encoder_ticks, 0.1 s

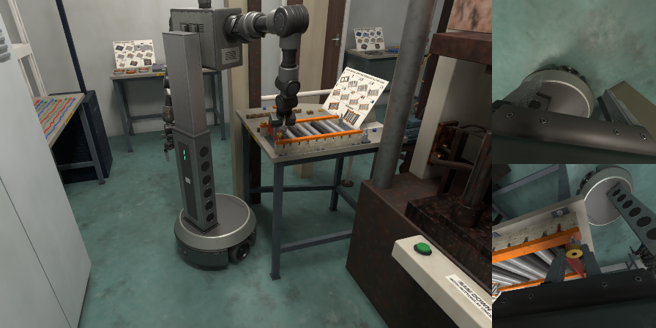R joints 56 113 -145 116 5 13 16, 36 -505 972, 27 38 -89, -82 57 -1, 29. L joints 1 29 -122 45 15 -18 -146, -20 384 562, 0 0 -100, 98 17 0, 110. Torso joints 925. Base. Camera -1024 -1353 1549, 62 63 -48, 70 -71 -2
2683,3338,397,3369,2107,2199,2236,29,2063,2380,656,2559,2215,1841,388,110,925,0,0,2048

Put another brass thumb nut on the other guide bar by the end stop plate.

2681,3337,400,3367,2104,2203,2239,21,2063,2380,656,2560,2215,1840,388,110,925,0,0,2048
